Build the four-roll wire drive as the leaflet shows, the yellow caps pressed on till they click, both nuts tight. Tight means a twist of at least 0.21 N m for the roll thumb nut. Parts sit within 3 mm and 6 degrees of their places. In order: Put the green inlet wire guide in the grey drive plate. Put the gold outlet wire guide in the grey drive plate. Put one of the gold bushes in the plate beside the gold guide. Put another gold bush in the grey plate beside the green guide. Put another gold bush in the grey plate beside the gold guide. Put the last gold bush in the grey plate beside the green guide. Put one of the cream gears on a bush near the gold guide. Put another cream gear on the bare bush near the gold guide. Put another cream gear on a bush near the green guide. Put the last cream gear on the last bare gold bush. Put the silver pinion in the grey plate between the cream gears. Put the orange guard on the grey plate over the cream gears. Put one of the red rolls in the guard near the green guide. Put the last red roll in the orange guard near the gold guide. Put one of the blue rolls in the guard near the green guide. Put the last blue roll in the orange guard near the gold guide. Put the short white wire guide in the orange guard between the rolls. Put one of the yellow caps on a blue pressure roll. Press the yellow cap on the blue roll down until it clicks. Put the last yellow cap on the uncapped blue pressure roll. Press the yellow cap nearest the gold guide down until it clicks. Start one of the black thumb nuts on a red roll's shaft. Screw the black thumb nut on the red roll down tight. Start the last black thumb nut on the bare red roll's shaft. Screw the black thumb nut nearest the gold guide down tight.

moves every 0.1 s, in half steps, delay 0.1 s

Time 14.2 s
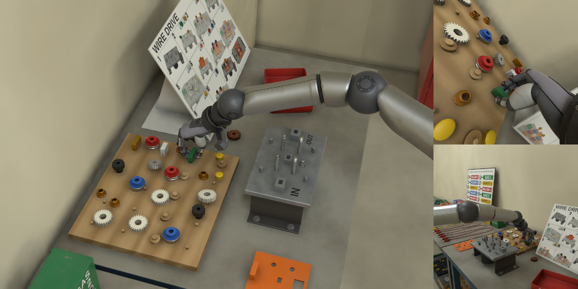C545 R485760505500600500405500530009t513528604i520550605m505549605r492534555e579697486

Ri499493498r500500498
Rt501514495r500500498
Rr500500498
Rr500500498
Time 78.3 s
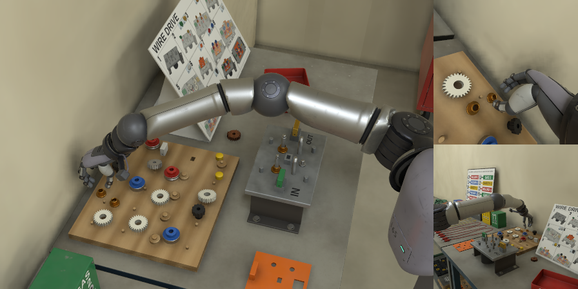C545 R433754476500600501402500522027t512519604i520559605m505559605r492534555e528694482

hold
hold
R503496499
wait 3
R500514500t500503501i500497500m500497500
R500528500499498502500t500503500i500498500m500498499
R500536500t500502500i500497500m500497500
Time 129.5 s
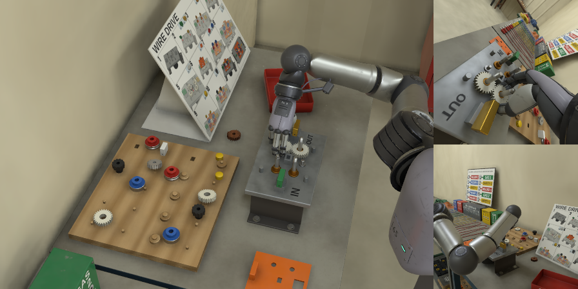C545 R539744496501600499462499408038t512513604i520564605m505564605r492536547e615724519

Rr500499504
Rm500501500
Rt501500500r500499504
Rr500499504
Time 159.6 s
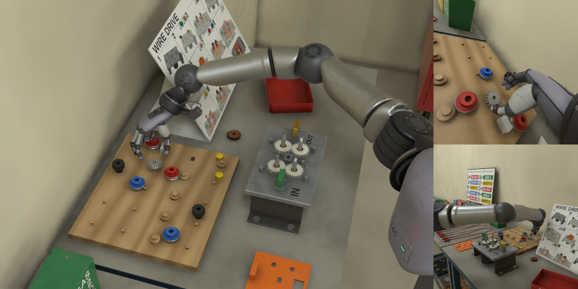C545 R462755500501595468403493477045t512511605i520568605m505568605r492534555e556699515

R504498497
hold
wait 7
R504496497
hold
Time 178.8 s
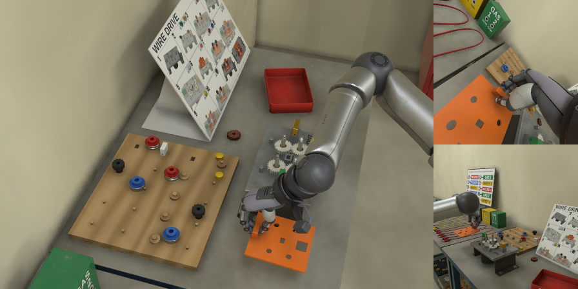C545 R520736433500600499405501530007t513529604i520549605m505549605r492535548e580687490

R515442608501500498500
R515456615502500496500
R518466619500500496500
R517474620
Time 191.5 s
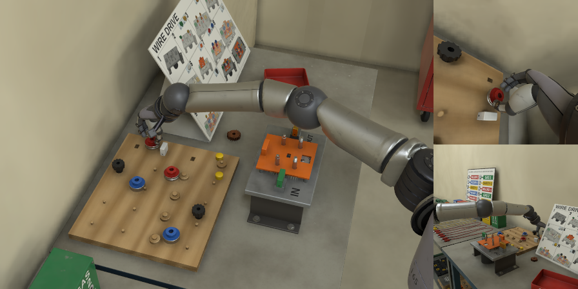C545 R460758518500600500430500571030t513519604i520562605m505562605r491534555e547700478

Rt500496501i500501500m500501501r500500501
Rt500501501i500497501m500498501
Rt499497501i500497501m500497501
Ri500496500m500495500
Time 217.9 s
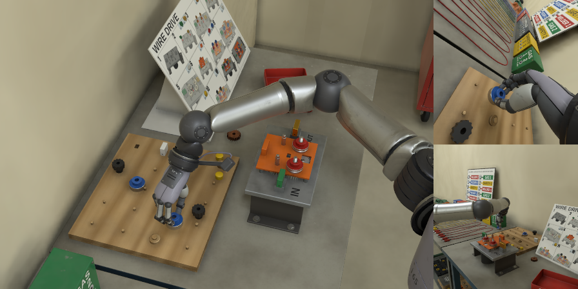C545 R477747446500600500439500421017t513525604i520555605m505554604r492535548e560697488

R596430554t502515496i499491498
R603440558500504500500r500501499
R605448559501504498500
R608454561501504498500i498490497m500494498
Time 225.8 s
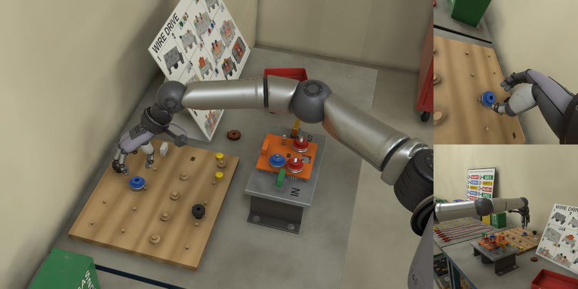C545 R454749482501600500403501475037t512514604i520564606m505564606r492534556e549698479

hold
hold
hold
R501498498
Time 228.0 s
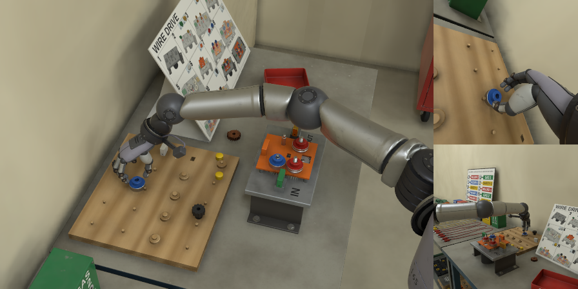C545 R453755482500600500403500476033t513517604i520562605m505562605r492534555e548701478

Ri500501500m500500501
Rt500498501i500501501
Rt500503501i500497501m500495500
Ri500495500m500494499
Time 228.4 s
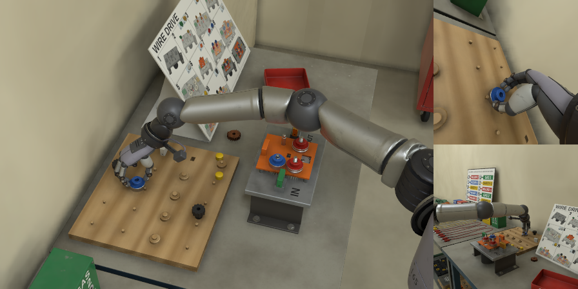C545 R453759483500600500403500476032t513518604i520562605m505561606r492534556e548702478

Rt500505500i500494500m500494500
Rm500498500
Rt500506499i500497499m500498499r500500499
Rt501510497i499496498m500496498r500500497
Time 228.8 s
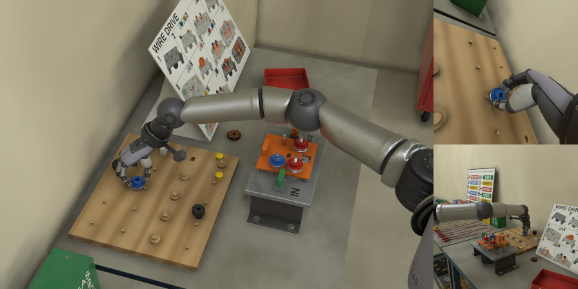C545 R453759483500600500403500476022t513521605i520556606m505556606r492534556e548702478

Rt501510497i499496498
Rt501510497i499495499m500494498
Rt500510497i500494499r500500498
Rt500511497m500493498r500500498
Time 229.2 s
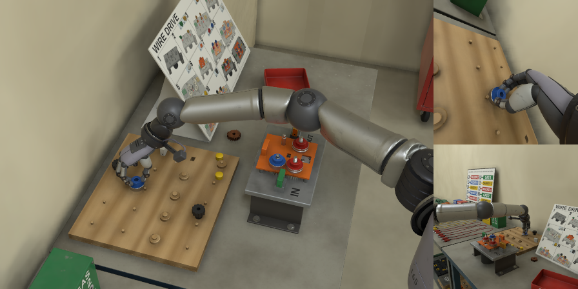C545 R453759483500600500403500476017t513525604i519555604m505555605r492534553e548702478

Rt500512497i500494499r500500498
Rt500514496i499494498m500492497r500500498
R501494498t501515495i499493498r500500498
R503472499
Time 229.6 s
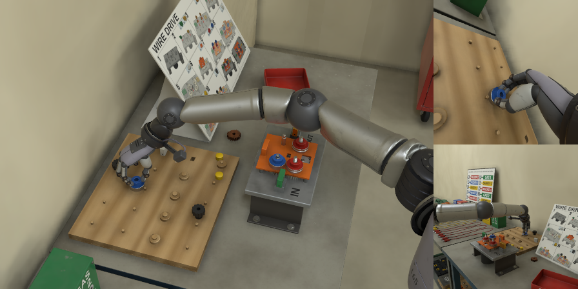C545 R453759483500600500403500476016t513525604i520553605m506554605r492534551e548702478

R505446498m499491497r500500498
R524422502500494500500e530476525
R547410505500488500500
R580418511500480500500r500501499
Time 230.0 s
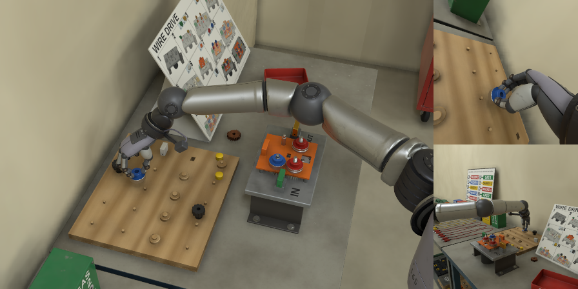C545 R454752483500600500403500475016t513526604i520553605m505554605r492534549e549699480

R606432514500474500500
R625448517500468500500
R632456517500466500500
R632458517501466498500m500491496r500501499
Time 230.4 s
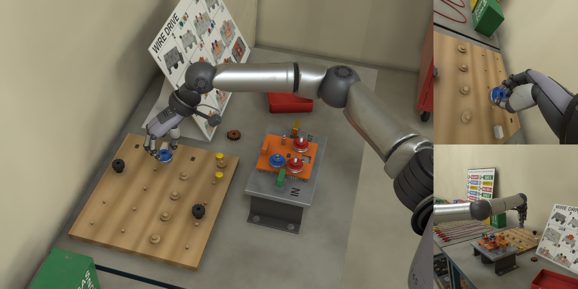C545 R473738486499600500409499460016t513526604i520553605m505554605r492535548e565697491

R632458517499466497500
R631460518499466497500
R633462519498466499500
R634466518499466497500
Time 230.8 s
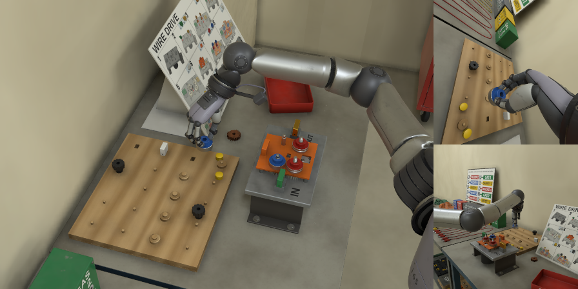C545 R493732489499600500417500444016t513525604i520553605m505554605r492536547e584702498

R634470518499464497500
R634476518501464498500e576538498
R633480519501464498500
R625486517499468497500
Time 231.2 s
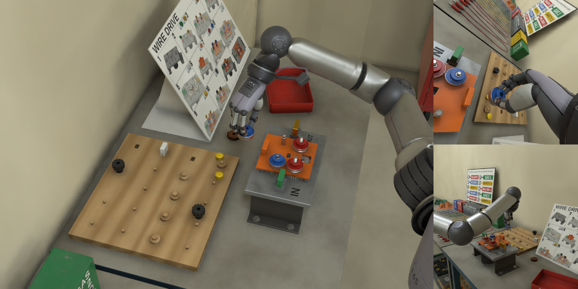C545 R520726493499600500433500426016t513525604i520553605m505554605r492536547e599711499

R611490514499470497500
R577504510499478497500
R546514504
R520514502
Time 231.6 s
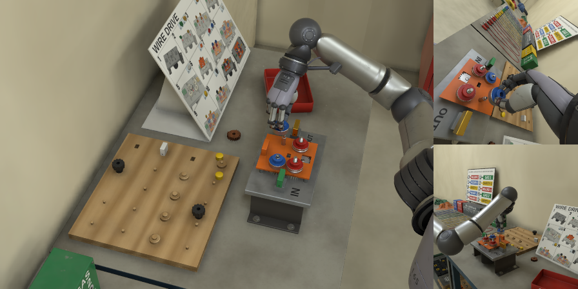C545 R537725496499600500444500417016t513525604i520553605m505554605r492536547e609716497

R507508499
R501502498500498500500
hold
R499498497
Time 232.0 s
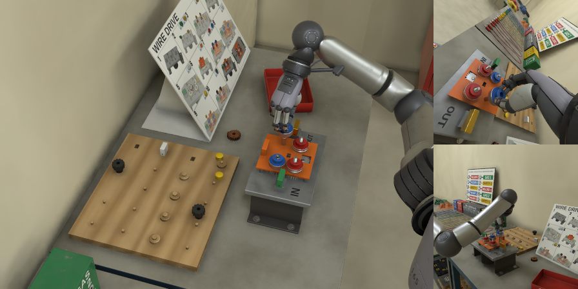C545 R539727496500600500446500416016t513525604i520553605m505554605r492536547e611717496

Rt500515495
hold
hold
R497498496
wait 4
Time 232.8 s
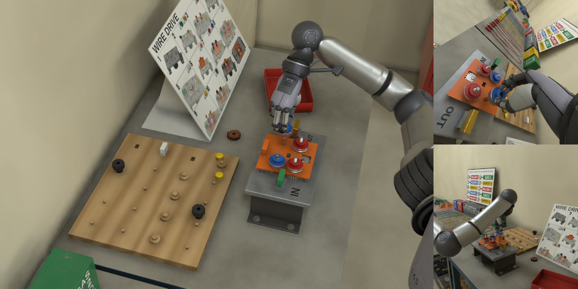C545 R539727496500600500447500415016t513525604i520553605m505554605r492536547e611717496

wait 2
R503504499499500502500
R504510500495500504500
R504518500
R503520499
R499518497
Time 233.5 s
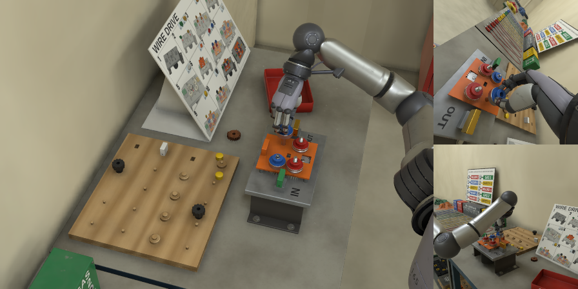C545 R540729496498600498447498416016t513525604i520553605m505554605r492536547e612718496

R499512497
R498508499
hold
R499502497
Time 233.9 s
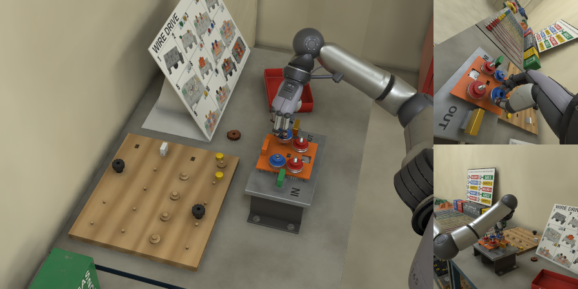C545 R540732496498600498447497415016t513525604i520553605m505554605r492536547e613719495

R499500497t499514496
hold
hold
R501510498
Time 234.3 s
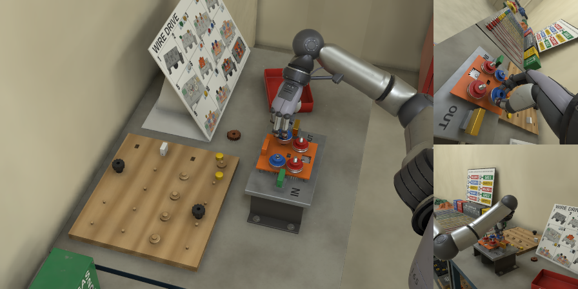C545 R540733496498600498447497415016t512525604i520552605m505554605r492536547e614719495

R501520498
R501524498
R499520497t501512497i499495499m500493497
R499512497t500504499i500498499m500498499
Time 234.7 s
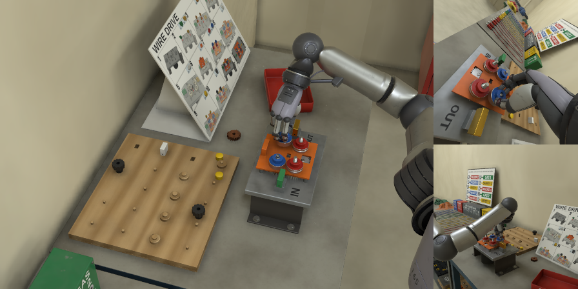C545 R540736496498600498447497415016t512525604i520552605m505554605r492536547e615720495

Rt500499500i500501500m500501500
Rt500498500i500502500m500502500
Rt500497500i500503500m500503500
Rt500496500i500504500m500504500
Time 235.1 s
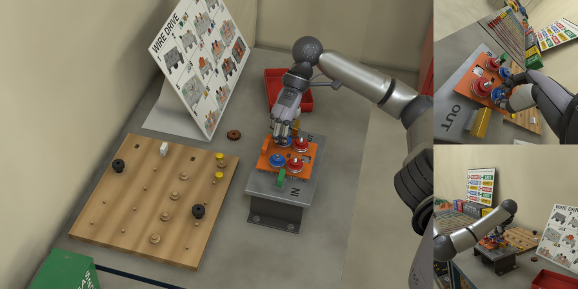C545 R540737496498600498447497415019t512523604i520554605m505556605r492536547e615720495

hold
Ri500503500r500499504
Ri500502500
Rr500499504
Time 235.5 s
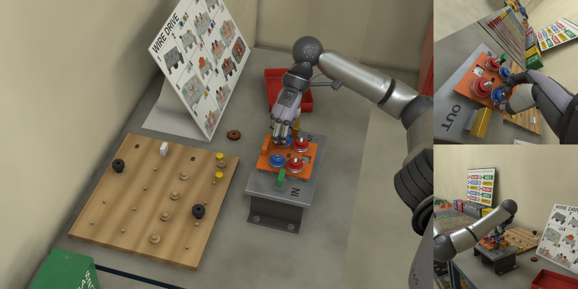C545 R540737496498600498447497415026t512520604i520558605m505560605r492535548e615720495

Ri500501500r500499505
Rt501499500
hold
Rr500500502
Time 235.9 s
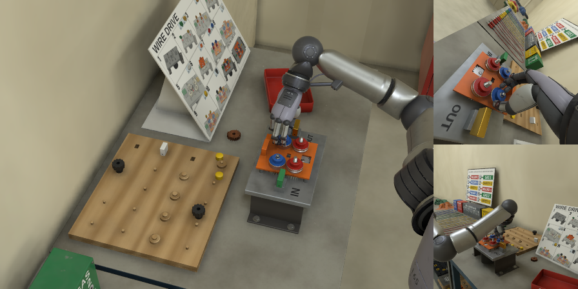C545 R540737496498600498447497415028t512519604i520559605m505560605r492534554e615720495

hold
hold
R498476499
R498454499i499501500m500499500
R488442501500506500500t500505499i499499500m500497499r500500499
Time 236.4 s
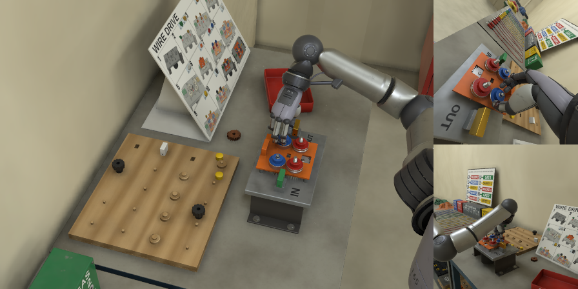C545 R540735496498600498447497415028t513519604i520559605m505560605r492534556e615720495

R474446502500514500500t500501500m500499500r499500500
R448466508500526500500t500505499i500498500m500498499r500500499
R423488513501540498500t501510498i500495499m500495498r500500498
R398508516501552498500t500499500i500500501m500501500r501500500
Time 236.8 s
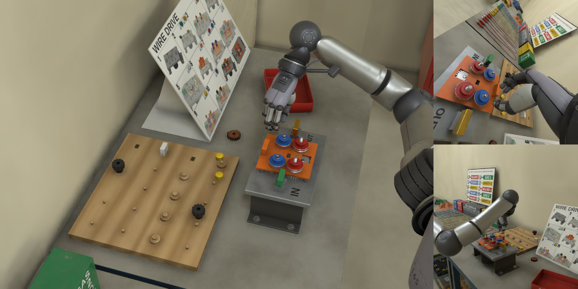C545 R536727497498600498440497420025t513521604i520558605m505558605r491534555e610717497

R383518519501560498500m500502501r500500501
R377526522501564498500i500503501
R376530524501564498500
R377532522500564500500t500499501
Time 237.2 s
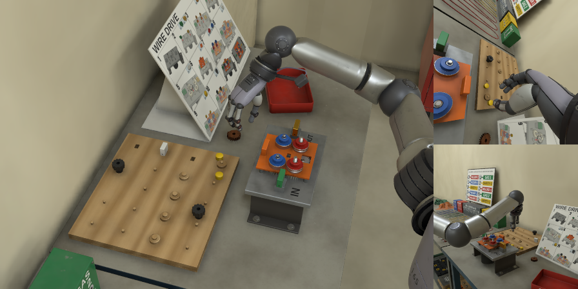C545 R514730501500600499414499449025t513521604i520558606m505558605r492534555e602711499

R377534522502564501500
R377536522502566501500
R377538522503564499500
R378538520502564501500
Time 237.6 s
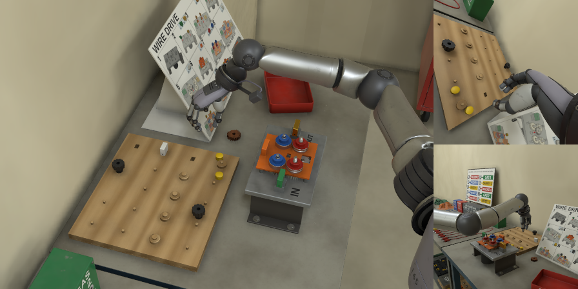C545 R492737506500600498401500485026t513520605i520559606m505559605r492534555e589705499

R382540520504562502500
R397544517504554502500
R419550515504542502500
R451552510502528501500
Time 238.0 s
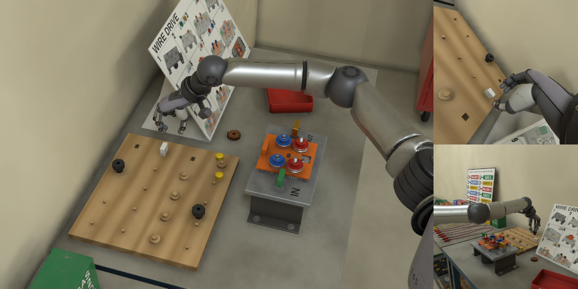C545 R472744509500600499402500521026t513520605i520559606m505559605r492534555e570699494

R477550506
R495534502
hold
hold
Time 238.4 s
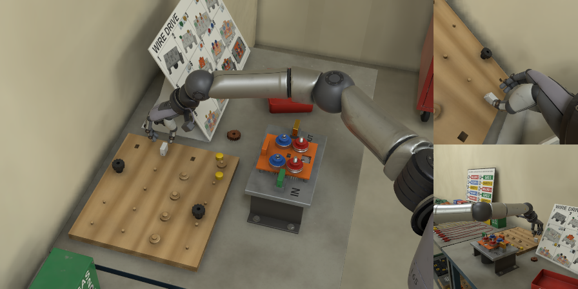C545 R467752511500600499404500529026t513520605i520559606m505559605r492534555e562699490

hold
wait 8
R503514499t500503500i500498500m500499500
R503530499500498500500t500509498i500495499m500496499r500500499
R503540499t500503499i500498499m500499499r501500500
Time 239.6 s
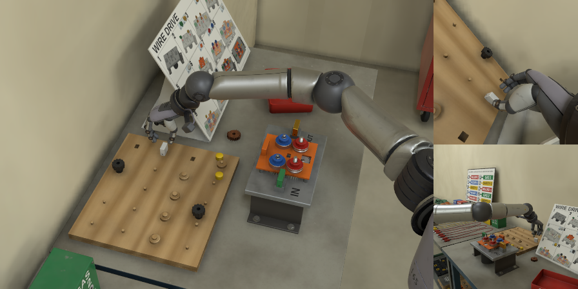C545 R467753511500600500404500529025t513521605i520559606m505558605r492534555e563699490

R503534499t500508498i500495499m500496499r500500499
R503520499t500499500i500499500m500500501r500500501
R501508498t500505499i500497500m500497500r500500499
Rt500495502i500502501m500501501r500500501
